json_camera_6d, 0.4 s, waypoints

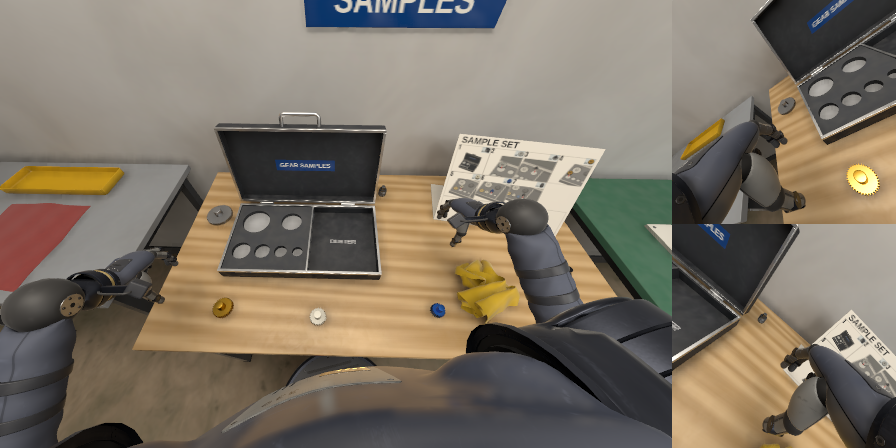R 313 11 626, -1 55 84, -6 -83 55, 77, tips 15 0 124, 23 90 125, 6 94 125, -10 40 66, -21 39 59. L -412 134 540, 0 55 84, 12 83 -54, 77, tips 15 0 124, 23 -90 125, 6 -94 125, -10 -40 66, -21 -39 59. Base. Head -13 54. Camera 682, 0 -58 -81
{"right": {"position": [0.313, 0.011, 0.626], "rotation": [-0.998, 0.047, -0.038, -0.060, -0.834, 0.549], "gripper": 0.077, "thumb": [0.015, 0.000, 0.124], "index": [0.023, 0.090, 0.125], "middle": [0.006, 0.094, 0.125], "ring": [-0.010, 0.040, 0.066], "little": [-0.021, 0.039, 0.059]}, "left": {"position": [-0.412, 0.134, 0.540], "rotation": [0.992, -0.101, 0.071, 0.123, 0.829, -0.545], "gripper": 0.077, "thumb": [0.015, 0.000, 0.124], "index": [0.023, -0.090, 0.125], "middle": [0.006, -0.094, 0.125], "ring": [-0.010, -0.040, 0.066], "little": [-0.021, -0.039, 0.059]}, "base": [0.000, 0.000, 0.000], "head": [-0.219, 0.950]}

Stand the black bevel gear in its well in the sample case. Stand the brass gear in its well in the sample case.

{"right": {"position": [0.410, 0.032, 0.628], "rotation": [-0.989, -0.122, 0.088, 0.151, -0.827, 0.542], "gripper": 0.055, "thumb": [0.015, 0.012, 0.124], "index": [0.024, 0.081, 0.125], "middle": [0.006, 0.082, 0.125], "ring": [-0.010, 0.040, 0.066], "little": [-0.021, 0.039, 0.059]}, "left": {"position": [-0.387, 0.150, 0.549], "rotation": [0.986, 0.136, -0.095, -0.166, 0.824, -0.541], "gripper": 0.056, "thumb": [0.015, -0.010, 0.124], "index": [0.024, -0.081, 0.125], "middle": [0.006, -0.083, 0.125], "ring": [-0.010, -0.040, 0.066], "little": [-0.021, -0.039, 0.059]}, "base": [0.000, 0.000, 0.000], "head": [-0.218, 0.951]}
